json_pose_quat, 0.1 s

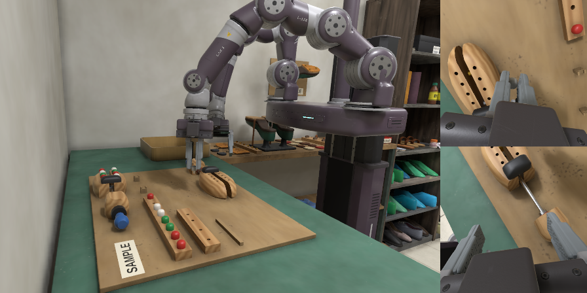R 363 -140 87, 24 59 -77, 92 -39 -1, 94. L 507 23 95, 7 12 -99, 87 -50 0, 14. Base. Camera 778 733 298, -43 -88 -19, -90 44 3
{"right": {"position": [0.363, -0.140, 0.087], "rotation": [0.191, -0.785, -0.517, -0.282], "gripper": 0.094}, "left": {"position": [0.507, 0.023, 0.095], "rotation": [0.035, -0.864, -0.499, -0.061], "gripper": 0.014}, "base": [0.000, 0.000, 0.000]}

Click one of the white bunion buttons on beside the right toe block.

{"right": {"position": [0.363, -0.141, 0.087]}, "left": {"position": [0.470, 0.006, 0.100], "rotation": [0.052, -0.780, -0.621, -0.061], "gripper": 0.000}}
